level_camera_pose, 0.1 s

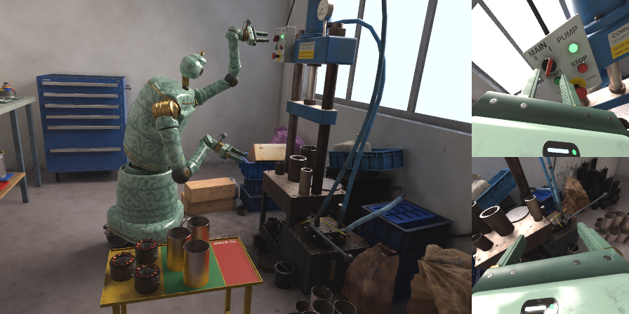R 58 486 1672, 93 31 -20, -21 -1 -98, 102. L 175 -168 2037, 96 0 27, 19 71 -68, 40. Base. Camera 1141, 1 28 96, 100 -5 0
R514622668593531480479499402102 L544458759596500527519571432040 B500500500

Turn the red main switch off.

R515622668 L553458763596500527519571432040
